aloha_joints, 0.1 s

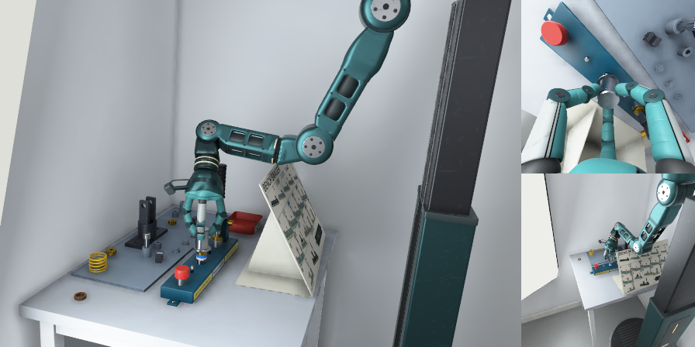R joints -6 15 81 40 -101 86, 446 106 114, 1 0 -100, 27 -96 0, 27, tips 0 -22 151, 19 11 152, -19 11 152. Torso joints 839. Base. Camera 53 1152 563, 23 -94 -25, -96 -25 8
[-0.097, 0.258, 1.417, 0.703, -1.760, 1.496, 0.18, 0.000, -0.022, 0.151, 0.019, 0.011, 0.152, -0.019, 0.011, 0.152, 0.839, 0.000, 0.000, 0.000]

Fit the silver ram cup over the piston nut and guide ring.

[-0.098, 0.260, 1.398, 0.701, -1.747, 1.485, 0.08, 0.000, -0.002, 0.142, -0.008, -0.003, 0.135, 0.008, -0.003, 0.136, 0.839, 0.000, 0.000, 0.000]
